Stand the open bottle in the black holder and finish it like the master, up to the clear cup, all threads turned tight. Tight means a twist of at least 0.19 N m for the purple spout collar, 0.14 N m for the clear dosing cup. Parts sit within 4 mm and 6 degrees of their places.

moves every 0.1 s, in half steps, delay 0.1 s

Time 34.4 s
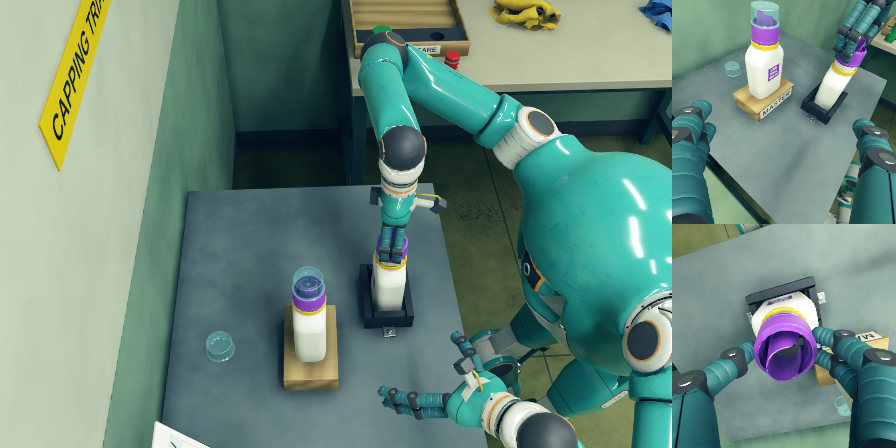C550 R529740442500600500483500401048t500467645i512533646m488533646e526693516 L537732374447548570577493563126t500575645i512426647m488426647e615757307

R500506500
R500504500
hold
hold
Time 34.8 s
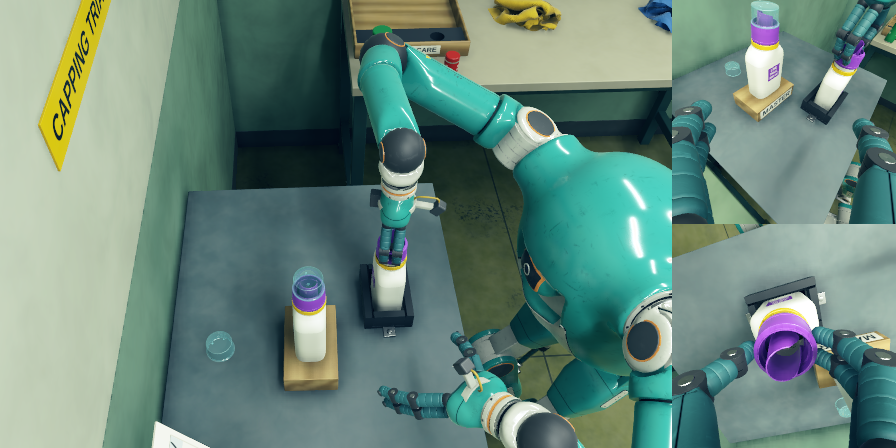C550 R529741442500600500483500401048t500467645i512533646m488533646e526693516 L537732374447548570577493563126t500575645i512426647m488426647e615757307

R500500500500516500500
R500500500500534500500
R502500500500556498500e508486501
R502500500502576498500
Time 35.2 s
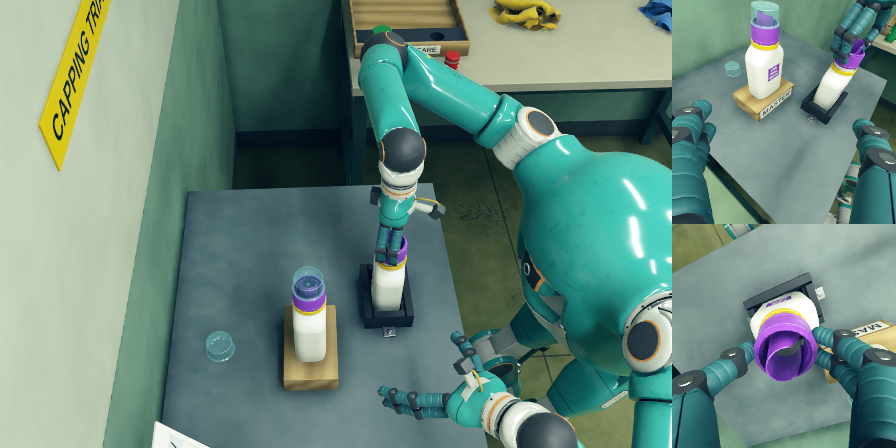C550 R529741442500600500466500406048t500467645i512533646m488533646e526693516 L537732374447548570577493563126t500575645i512426647m488426647e615757307

R500500500502592498500
R500502500502604498500e510480501
R500502500502610498500
R500502500502610500500e512478500
